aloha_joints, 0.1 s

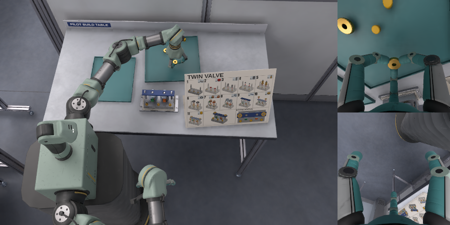R joints 105 37 -76 127 -111 125 139, 356 -140 185, 0 0 -100, 0 100 0, 142, tips 0 -82 147, 71 41 147, -71 41 147. L joints 73 66 -61 62 -145 122 -50, 485 601 37, 0 0 -100, 100 -3 0, 22, tips 0 20 132, 16 -9 132, -16 -9 132. Torso joints 333. Base. Camera 412 -413 1436, 1 45 -89, 100 -7 -2
[1.276, 1.148, -1.059, 1.080, -2.532, 2.138, -0.880, 0.16, 0.000, 0.020, 0.132, 0.016, -0.009, 0.132, -0.016, -0.009, 0.132, 1.824, 0.648, -1.333, 2.210, -1.938, 2.184, 2.427, 1.00, 0.000, -0.082, 0.147, 0.071, 0.041, 0.147, -0.071, 0.041, 0.147, 0.333, 0.000, 0.000, 0.000]

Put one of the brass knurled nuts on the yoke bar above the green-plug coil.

[1.239, 1.270, -0.985, 1.395, -2.547, 2.288, -0.404, 0.05, 0.000, 0.014, 0.128, 0.007, -0.004, 0.126, -0.007, -0.005, 0.127, 1.824, 0.649, -1.333, 2.211, -1.938, 2.184, 2.427, 1.00, 0.000, -0.082, 0.147, 0.071, 0.041, 0.147, -0.071, 0.041, 0.147, 0.333, 0.000, 0.000, 0.000]
